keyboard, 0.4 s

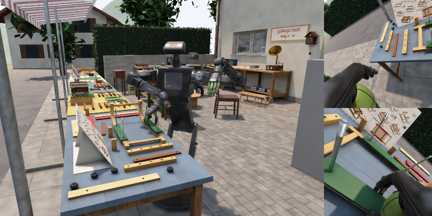R -81 529 1562, 0 100 1, -93 1 -37, 41, tips 15 14 124, 23 70 125, 6 70 125, -10 43 56, -22 42 51. L 333 281 1465, 0 100 0, 47 0 88, 96, tips 15 12 123, 21 -106 124, 4 -106 125, -13 -107 122, -28 -104 102. Base. Camera 592, 0 25 97, 100 0 0

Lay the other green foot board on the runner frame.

R> f20 x15
